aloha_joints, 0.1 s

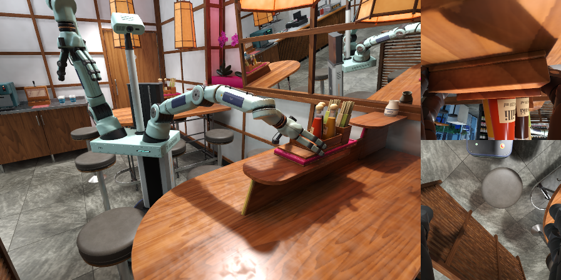R joints -53 29 -10 56 -65 141 -104, 449 31 1434, 0 0 -100, 0 100 0, 152, tips 0 -92 177, 15 90 178, -15 90 178. L joints 53 47 1 35 -91 81 -29, 348 1029 1146, -42 69 -59, -85 -52 0, 128, tips 0 75 181, 15 -82 180, -15 -70 183. Torso joints 577. Camera 1272 820 1483, -91 -22 -35, -22 97 -2
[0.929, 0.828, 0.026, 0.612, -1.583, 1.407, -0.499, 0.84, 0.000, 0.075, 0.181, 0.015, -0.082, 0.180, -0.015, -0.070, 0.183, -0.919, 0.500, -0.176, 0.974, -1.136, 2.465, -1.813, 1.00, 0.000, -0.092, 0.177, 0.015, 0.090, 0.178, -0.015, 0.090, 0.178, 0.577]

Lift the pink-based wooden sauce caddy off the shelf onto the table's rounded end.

[0.932, 0.813, 0.030, 0.641, -1.583, 1.392, -0.482, 0.74, 0.000, 0.049, 0.181, 0.015, -0.056, 0.183, -0.015, -0.058, 0.183, -0.920, 0.500, -0.176, 0.974, -1.136, 2.465, -1.813, 1.00, 0.000, -0.092, 0.177, 0.015, 0.090, 0.178, -0.015, 0.090, 0.178, 0.577]
